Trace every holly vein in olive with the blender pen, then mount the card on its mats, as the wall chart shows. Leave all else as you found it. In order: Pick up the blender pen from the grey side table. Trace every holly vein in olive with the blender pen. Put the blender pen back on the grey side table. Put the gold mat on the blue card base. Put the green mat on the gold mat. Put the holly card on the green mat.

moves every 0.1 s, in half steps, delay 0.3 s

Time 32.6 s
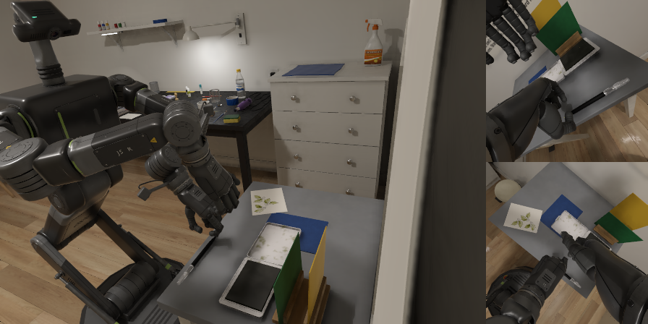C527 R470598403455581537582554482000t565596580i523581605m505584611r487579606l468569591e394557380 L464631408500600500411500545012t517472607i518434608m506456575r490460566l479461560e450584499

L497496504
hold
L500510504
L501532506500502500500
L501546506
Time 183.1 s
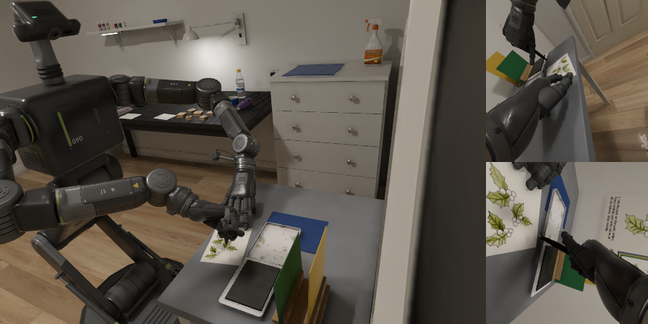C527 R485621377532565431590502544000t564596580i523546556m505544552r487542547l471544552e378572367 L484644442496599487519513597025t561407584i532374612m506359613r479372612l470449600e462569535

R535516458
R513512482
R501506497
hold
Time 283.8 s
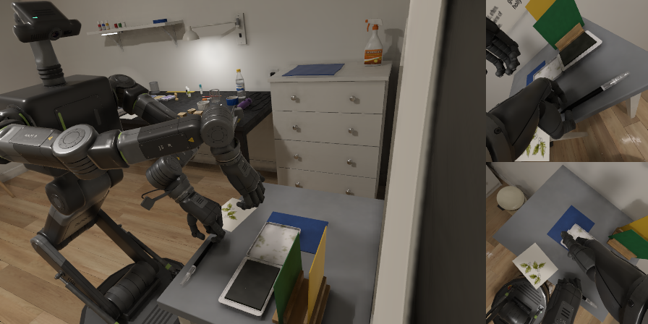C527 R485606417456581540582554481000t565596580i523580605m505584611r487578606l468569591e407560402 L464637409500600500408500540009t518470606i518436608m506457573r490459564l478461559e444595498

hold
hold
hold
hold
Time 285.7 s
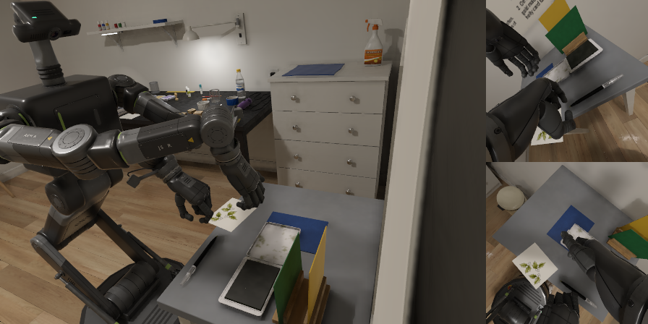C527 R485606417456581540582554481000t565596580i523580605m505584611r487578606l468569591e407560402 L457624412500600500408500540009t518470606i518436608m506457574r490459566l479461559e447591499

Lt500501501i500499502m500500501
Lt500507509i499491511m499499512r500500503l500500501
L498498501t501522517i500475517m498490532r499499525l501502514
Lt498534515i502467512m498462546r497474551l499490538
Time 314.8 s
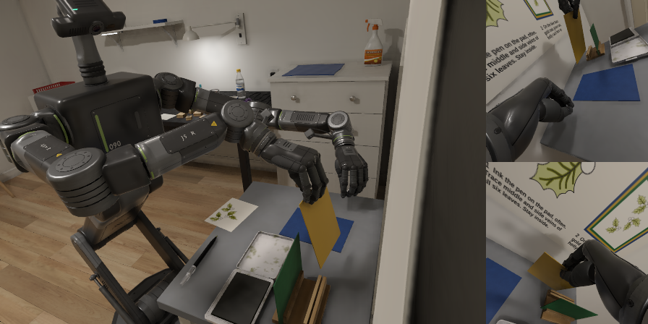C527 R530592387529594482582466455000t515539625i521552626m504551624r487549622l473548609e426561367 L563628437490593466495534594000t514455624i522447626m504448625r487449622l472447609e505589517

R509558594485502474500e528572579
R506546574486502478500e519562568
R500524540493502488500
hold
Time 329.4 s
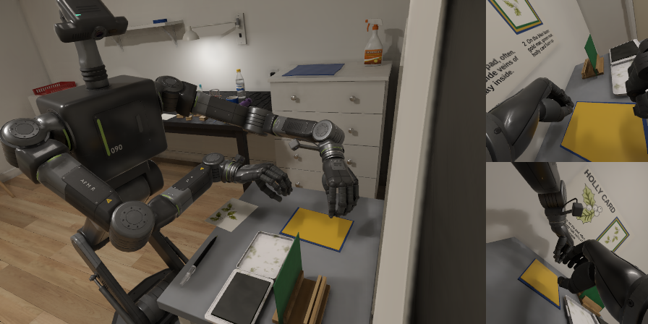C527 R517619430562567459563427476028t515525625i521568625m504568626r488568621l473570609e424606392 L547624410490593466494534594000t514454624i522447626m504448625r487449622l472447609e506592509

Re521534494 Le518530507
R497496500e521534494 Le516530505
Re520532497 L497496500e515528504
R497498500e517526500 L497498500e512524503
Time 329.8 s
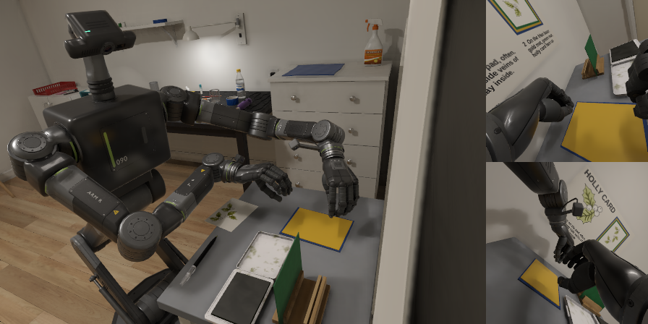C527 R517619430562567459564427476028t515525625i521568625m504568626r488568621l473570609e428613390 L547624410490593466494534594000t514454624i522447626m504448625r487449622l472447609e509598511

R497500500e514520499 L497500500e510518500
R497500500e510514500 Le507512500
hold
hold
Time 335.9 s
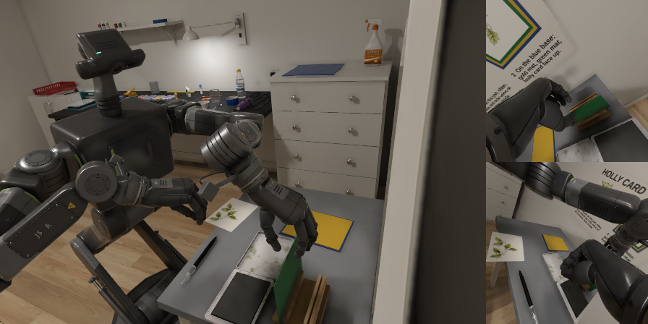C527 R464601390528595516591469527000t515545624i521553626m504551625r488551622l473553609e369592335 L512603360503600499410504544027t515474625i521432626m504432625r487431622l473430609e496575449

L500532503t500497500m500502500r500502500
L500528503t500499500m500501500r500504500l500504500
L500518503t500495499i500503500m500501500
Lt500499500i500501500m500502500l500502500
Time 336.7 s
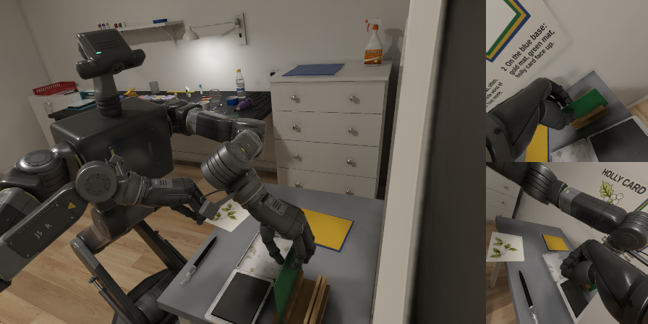C527 R464601390528595516591469527000t515545624i521553626m504551625r488551622l473553609e369592335 L512612360506600498410506544017t515468624i521437625m504435625r487437622l472435609e497581450

Lt499501502i500502501m500504501r500505500l500506500
Lt500498501i500503501m500505501r500505500l500506500
Lt500496500i500504500m500505500r500505500l500506500
Lt500495500i500506500m500506500r500506500l500505500
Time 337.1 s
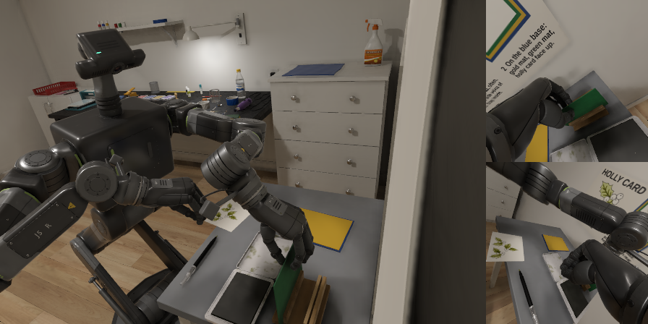C527 R464601390528595516591469527000t515545624i521553626m504551625r488551622l473553609e369592335 L512612360506600498410506544011t515465624i521440625m504439625r487441622l472440609e497581450

Lt500495500i500506500m500506500
Lt500497500i500506500r500501500
Lt500494497i500502498m500501498r501503499l501502500
Lt501487495i499504497m500502498
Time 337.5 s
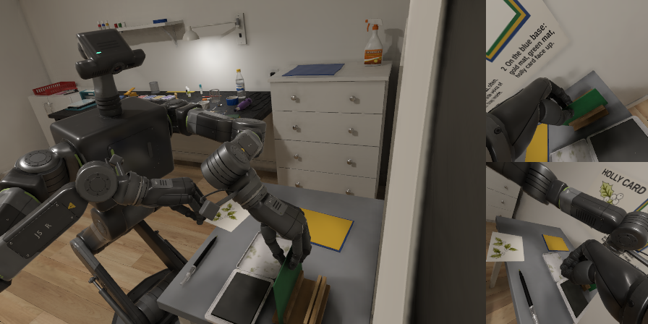C527 R464601390528595516591469527000t515545624i521553626m504551625r488551622l473553609e369592335 L512612360506600498410506544001t515461625i521445626m504446626r487447622l472447610e497581450

Lt502482492i499506496m500503497r501503498
Lt502484494l500502499
Lt502484494i500507497m501504498
hold
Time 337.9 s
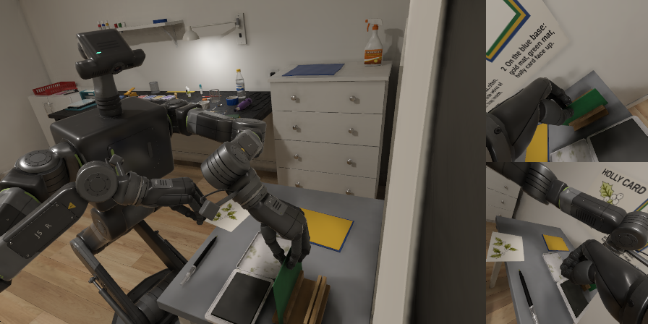C527 R464601390528595516591469527000t515545624i521553626m504551625r488551622l473553609e369592335 L512612360506600498410506544000t515460624i521448625m504447625r488448622l472448610e497581450

Lr500502499
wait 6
Li499506498l502502499
hold
R513510520 L501470504t501486495i499505498m500503499
R536528548502498499500 L500426507t501488496l500501499
R555540569 L506412518494508499500t501489496i500504498e514456515
R558542574502498499500 L513432530490522497500m500502499
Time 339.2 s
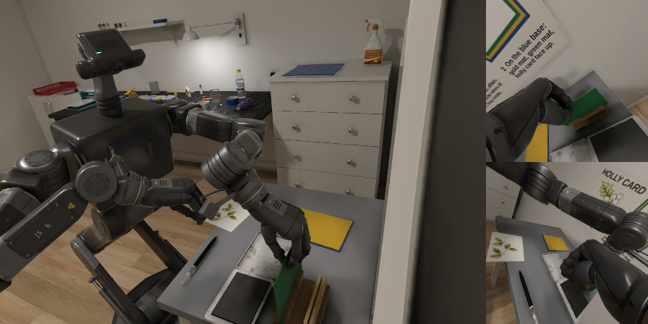C527 R464601390528595516591469527000t515545624i521553626m504551625r488551622l473553609e369592335 L512612360506600498411506544000t515459624i521448625m505447625r487448622l473448609e497581450

R560542575502498499500 L518456544486532495500t501491497r500501500l499499501
R558544574502498499500 L520466550485536496500i499506498
R557542572503498498500 L520472550485536496500
R556542570 L519474548485536496500l500501500
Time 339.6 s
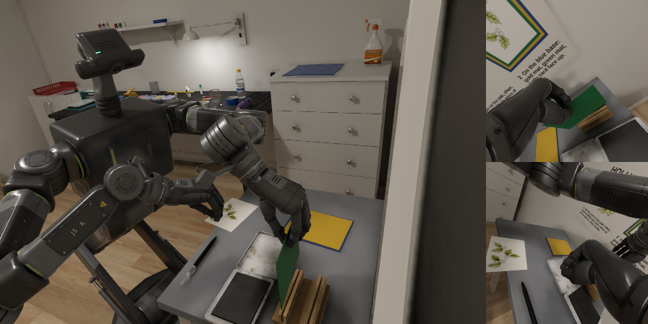C527 R473608401528594518591468528000t515545624i521553626m504551625r488551622l473553609e383598338 L513598363507600495414509550000t516459624i521446625m505447625r488449621l473449608e500574454

R557544572502498499500 L519482548485536496500t500492497
R558544574502498499500 L522488549485536496500
R558544574e564532552 L522498549485536496500
R557542572503498498500e558528554 L521504547485534496500
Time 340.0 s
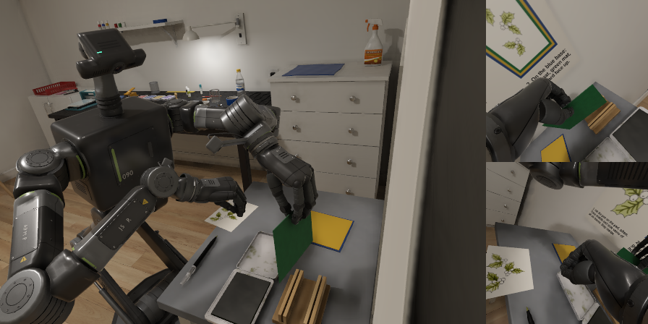C527 R485617415528594520590467529000t515545624i521553626m504551625r488551622l473553609e398607345 L517593372507598482429517568000t516459624i521446625m504447625r487449621l472448609e510578470

R540530553 L519510548485534496500
R518514527 L518510547485536496500
L518510547485536496500e505526576
L519510545485536496500
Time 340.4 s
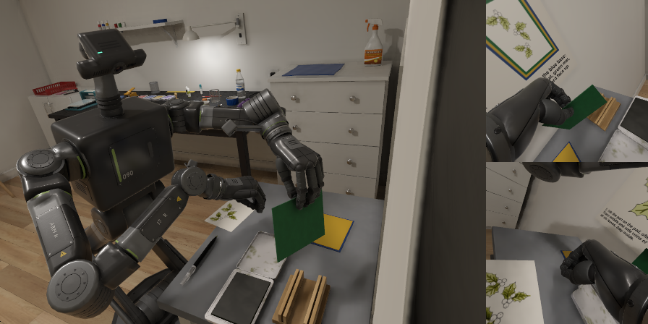C527 R497626430528594522589466530000t515545624i521553626m504551625r488551622l473553609e412613356 L522592381504596471448527581000t516459624i521446625m504447625r487449621l472449609e516585486

L522510546485536496500
L522510546485536496500
L523510547485536496500
L521510547486536495500
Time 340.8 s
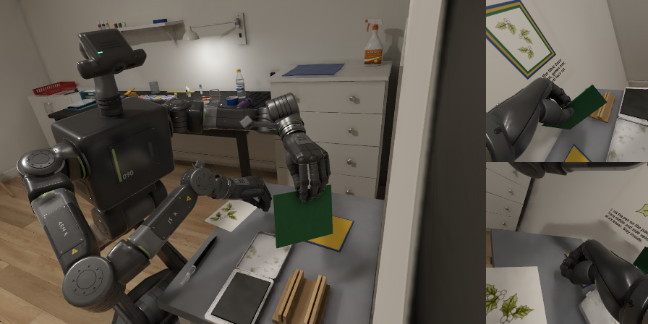C527 R500628433528593522589466530000t515545624i521553626m504551625r488551622l473553609e414615359 L526594390498592461471537588000t516459624i521446625m504447625r487449621l472449609e517591502

L519514545486536495500
L520520543485536494500
L520528543484536495500
L520536543484536495500
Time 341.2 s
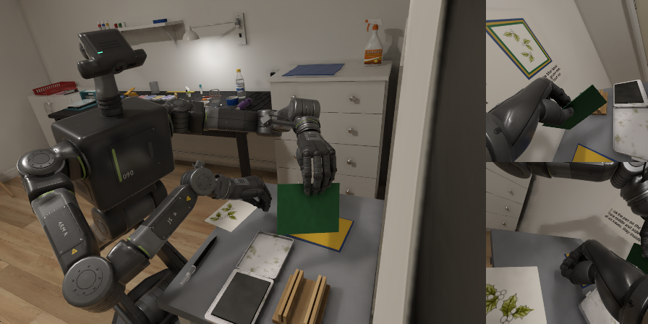C527 R500628433528593522589466530000t515545624i521553626m504551625r488551622l473553609e414615359 L531597399490588453494547588000t516459624i521446625m504447625r487449621l472449609e515596511

L518544544485536496500
L520546543486536495500
L520548543486536495500
L520546543486536495500
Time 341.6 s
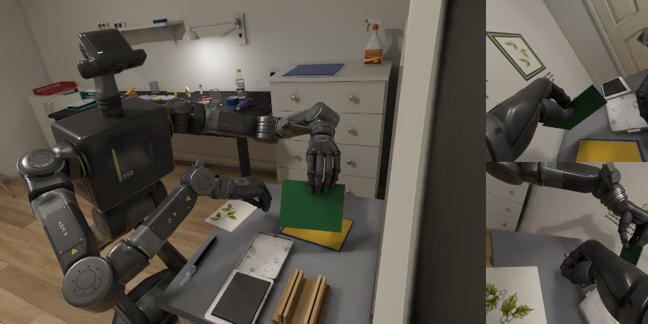C527 R500628433528593522589466530000t515545624i521553626m504551625r488551622l473553609e414615359 L534601407481583448514555582000t516459624i521446625m504447625r487449621l472449609e513604513

L514536532489526496500
L506516515
hold
L494496499502502499500
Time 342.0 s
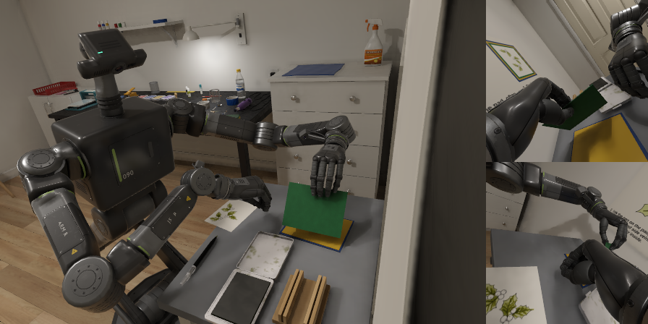C527 R500628433528593522589466530000t515545624i521553626m504551625r488551622l473553609e414615359 L539612417469577445537563568000t516459624i521446625m504447625r487449621l472449609e512608509

hold
L497498500
hold
hold
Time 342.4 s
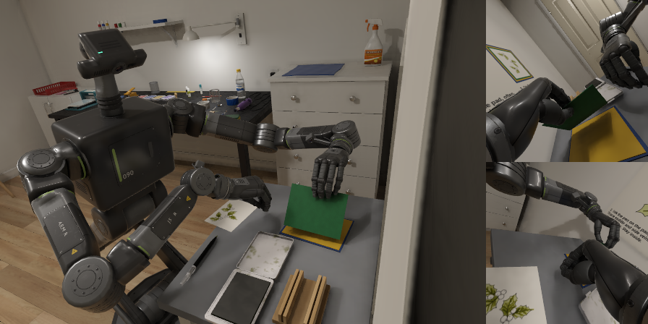C527 R500628433528593522589466530000t515545624i521553626m504551625r488551622l473553609e414615359 L540614419466576445541565564000t516459624i521446625m504447625r487449621l472449609e512608507

hold
hold
hold
R496498498 L495496496
R496498495
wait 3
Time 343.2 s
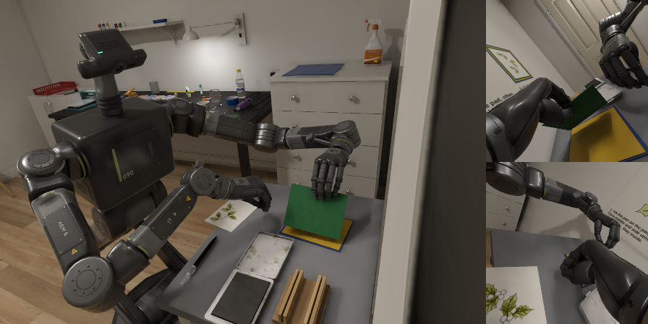C527 R500628433528593522589466530000t515545624i521553626m504551625r488551622l473553609e414615359 L540614419466577445542564564000t516459624i521446625m504447625r487449621l472449609e512608507

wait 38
L497504500497504500500
L497512500492506499500
L497516500489508498500t499492497i500505498
L498516501489508498500
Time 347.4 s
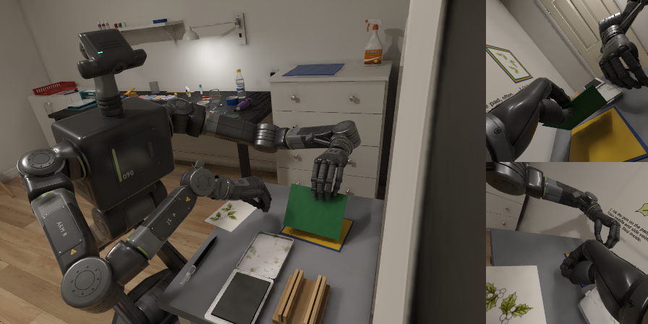C527 R500628433528593522589466530000t515545624i521553626m504551625r488551622l473553609e414615358 L540614418466577445542564564000t516459624i521446625m504447625r487449621l472449609e512608507

L498516501489510498500
L498514501492508499500
L497508500494506499500
hold
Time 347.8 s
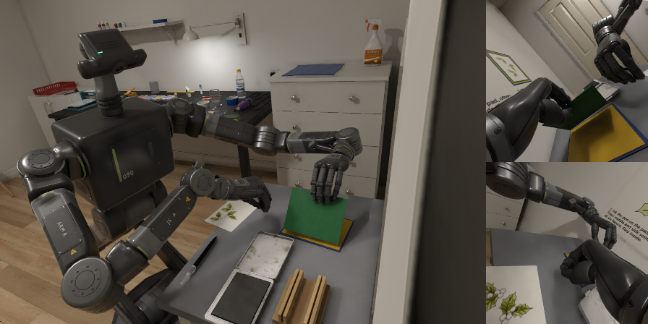C527 R500628433528593522589466530000t515545624i521553626m504551625r488551622l473553609e414615358 L540618418464573442546568557000t515459624i521446625m504447625r487449621l472449609e511610504

hold
hold
hold
hold
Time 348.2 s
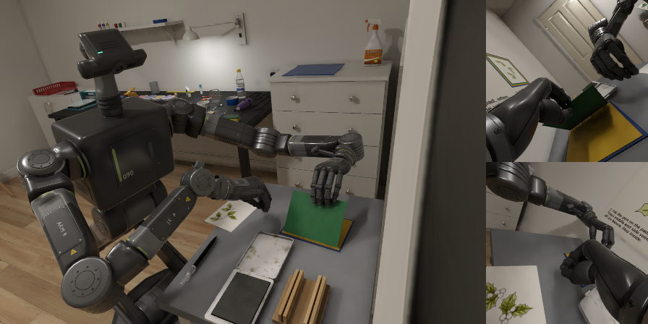C527 R500628433528593522589466530000t515545624i521553626m504551625r488551622l473553609e414615358 L540620418462571440548570552000t515459624i521446625m504447625r487449621l472449609e511610502

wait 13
Lt500492497
hold
hold
hold
hold
hold
L497500500500498500500
L497502500
L497502500
L497502500498500501500
L500504503
L503508510
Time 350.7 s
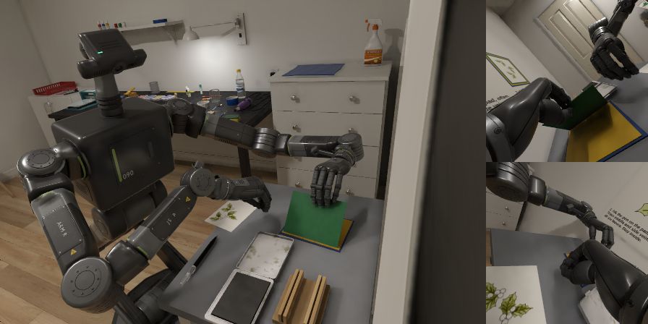C527 R500628433528593522589466530000t515545624i521553626m504551625r488551622l473553609e414615358 L540620418462571440548570553000t515459624i521446625m504447625r487449621l472449609e511611502

L506514515
R502496496 L508520517
R526496478 L508524517
R555494456 L508526517
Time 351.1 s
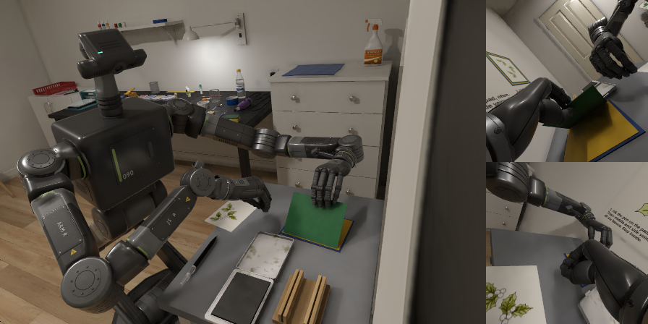C527 R500628432528593522589466530000t515545624i521553626m504551625r488551622l473553609e414615358 L540621419462570440547571552000t515459624i521446625m504447625r487449621l472449609e511611502

R571494441 L508528514502500499500e502496499
R572494440 L507528512e502496499
R572494440 L504526512e501498494
R572492440 L502524509
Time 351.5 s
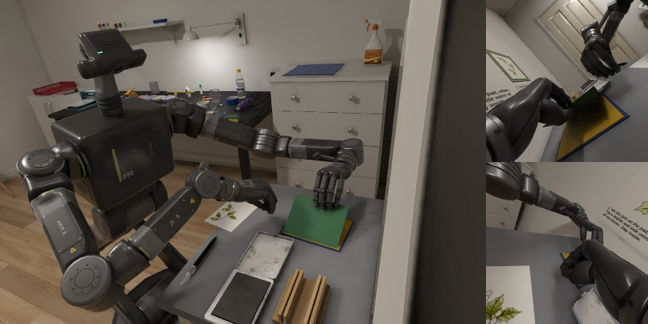C527 R503628430528593522589466530000t515545624i521553626m504551625r488551622l473553609e415613358 L542626422462570440547571552000t515460624i521446625m504447625r488449621l472449609e510612502

R571494438 L499520506
R566494445 L500514503
R542496463 L498508501
hold
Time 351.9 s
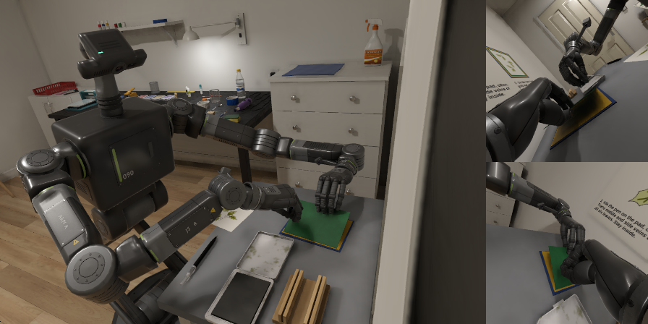C527 R521627416528593522589466530000t515545624i521553626m504551625r488551622l473553609e420607359 L544632425462570440547571552000t515462624i521446625m504446625r488449621l472449609e510611501

hold
R497496500 L494498499
hold
hold
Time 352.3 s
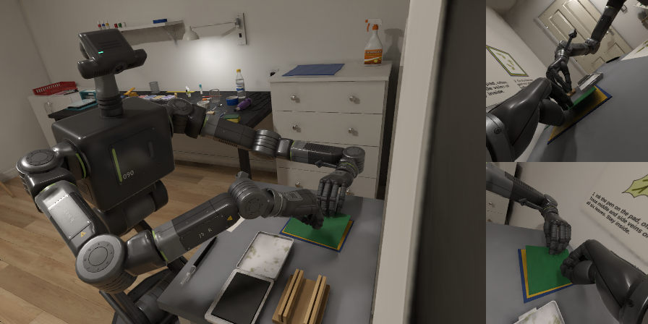C527 R530627408528593523589466530000t515545624i521553626m504551625r488551622l473553609e424604361 L544634425462570439547571552003t516463625i521446625m504446625r488449621l472449609e510612501

hold
hold
hold
hold
hold
hold
Li500504499m500503500
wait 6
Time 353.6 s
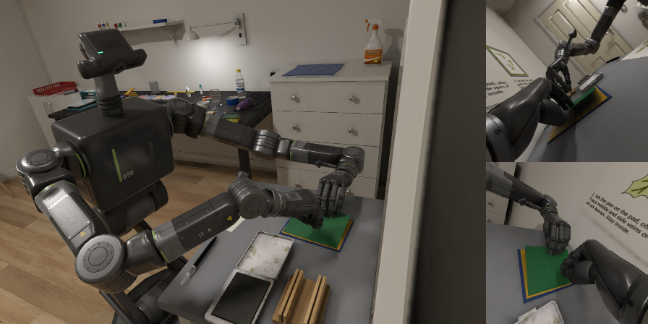C527 R530627408528593522589466530000t515545624i521553626m504551625r488551622l473553609e424604361 L544634425462570439547571552003t516463625i522446625m504445626r488449621l472449609e510612501

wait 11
R504520512
R511540522
R510542520
R503526508
R497518500
R496512498
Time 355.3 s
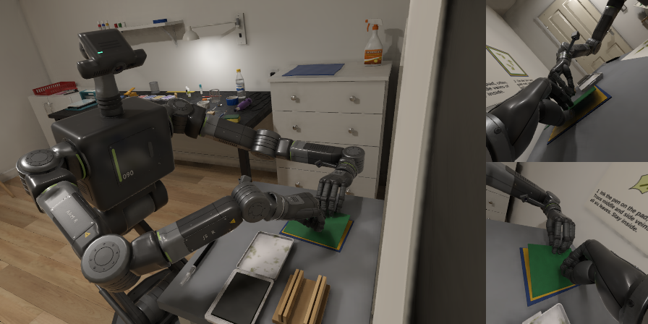C527 R532632411528593522589466530000t515545624i521553626m504551625r488551622l473553609e425606363 L544634425462570439547571552003t516463625i522446625m504445626r488449621l472449609e510612501

R497508500
hold
hold
hold
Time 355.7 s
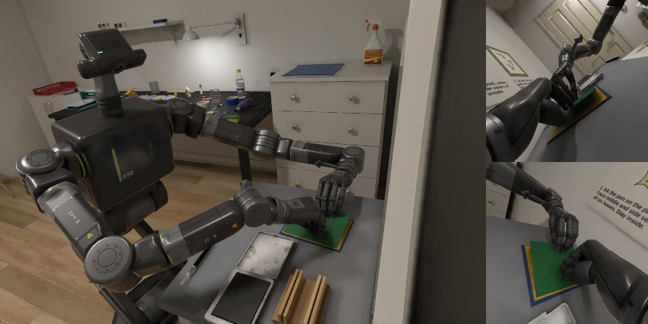C527 R532635412529593523589465530000t515545624i521553626m504551625r488551622l473553609e425608364 L544634425462570439547571552003t516463625i522446625m504445626r488449621l472449609e510612501

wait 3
L496496498506500495500t500490497i499502499
L496496501510500493500t500497499i500501499m500501499
L496494501513500490500t500500499i500499500m500499500r500499500l500499500
L496494505514500492500t500499499
L500492507514500492500t500499500i500498501m500498501r500498500l500498500
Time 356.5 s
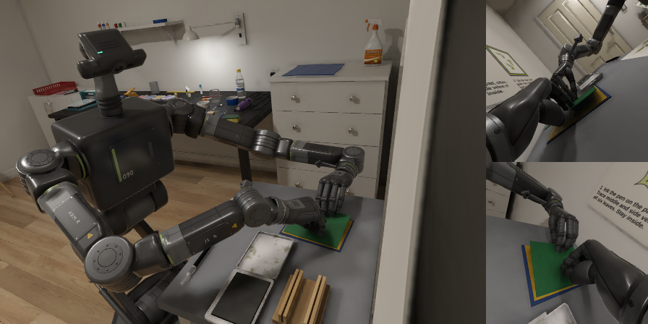C527 R532635412529593523589465530000t515545624i521553626m504551625r488551622l473553609e425608365 L544635425462571440547570553004t516464625i521446625m504446626r488449621l472449609e510612501

R497508500 L502494509511500492500t500499500i500499500m500499500
Rt501508497i499493497 L503492510511500492500t500502500i500496500m500496500r500496500l500496500
R496508498 L504494512512500493500t500500499i500498499r500495500l500495500
L507494512512500493500t500505499i500493500m500492500r500490500l500489500
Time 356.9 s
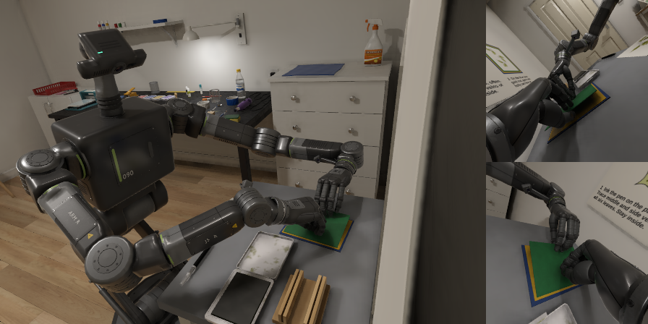C527 R532635412529593523589465530000t515546624i521554626m504551625r488551622l473553609e425608365 L544635426466577447551563559008t516467625i522444626m504444626r488448621l472448609e511611504

L507494512511500492500t500508498i500491500m500491499r500487500l500486500
R497500500 L506486515508500494500t499506499
R497498500 L506474515502500499500t500502500l500494500
R497486500 L506460515488500507500
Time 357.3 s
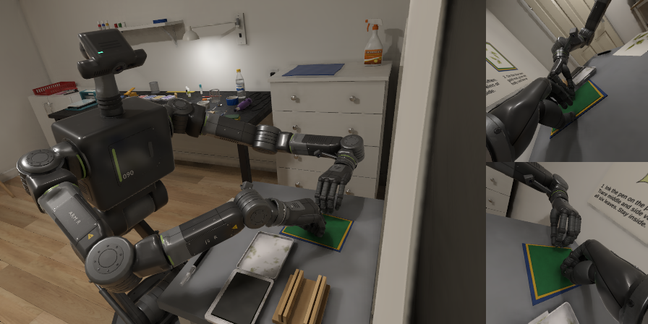C527 R532636412528593522589466530000t515545624i521553626m504551625r488551622l473553609e425609365 L546634429470583453554555564015t516469625i522440625m504439626r488442621l472441609e512609505

R499468498e505480494 L505448514475500517500t500499501
R499438498m501497499e510464490 L502442509469500521500
R497422500 L499444506467500520500
R496440501 L497462502480500513500
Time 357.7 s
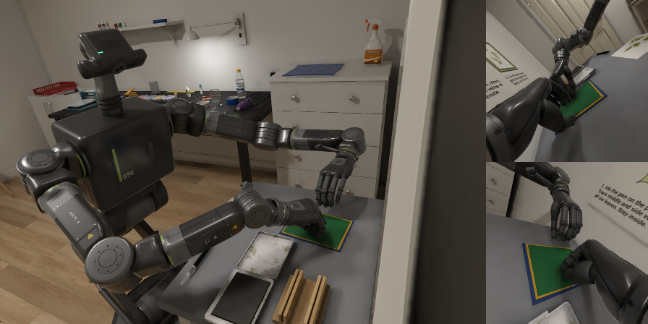C527 R532636412528593522589466530000t515545624i521553626m504551625r488551622l473553609e425609365 L548630432471583453554555564028t515475624i522433625m504432625r488432621l473430609e513606507

R497474502
L496496498498500501500
hold
hold
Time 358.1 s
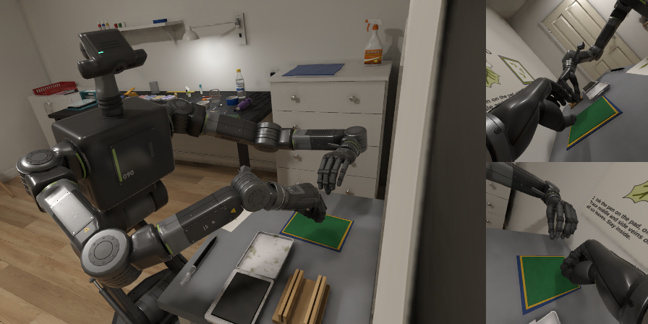C527 R532625411529593522589465530000t515545624i521553626m504551626r488551622l473553609e426602363 L548620433462569439546572552027t515474625i522433625m504432625r488432621l473430609e512607506

hold
hold
B497502501
B490507505
B479514511
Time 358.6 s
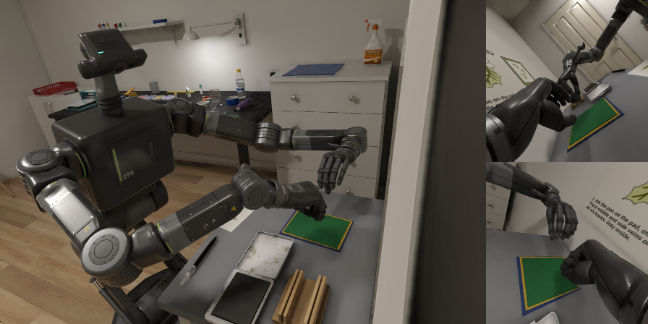C527 R532624412528593522589466530000t515545624i521553626m505551626r488551622l473553609e427602363 L548619433461568438546573551027t515474625i522433625m504432625r488432621l473430609e512607505

R495494506 B469522517
B460528521
B454532524
B449534526
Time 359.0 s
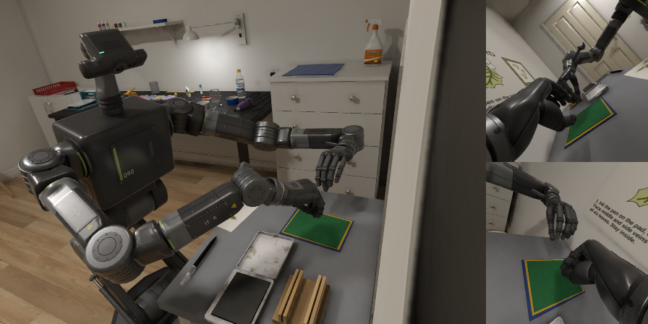C527 R532624418528593523589466531000t515545624i521553626m505551626r488551622l473553609e426602368 L547620439462568437545573552027t515474625i522433625m504432625r488432621l473430609e510607513

B450534526
B451533525
B455530523
L498498497 B462526520
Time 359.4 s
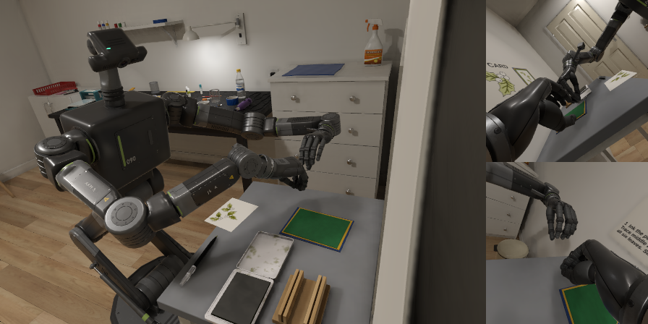C527 R527623452526593525586466538000t515545624i521553626m505551626r488551622l473553609e426602393 L541619474466567434541573554027t515474625i522433625m504432625r488432621l473430609e499607544

B471520515
B481513510
B492505504
hold
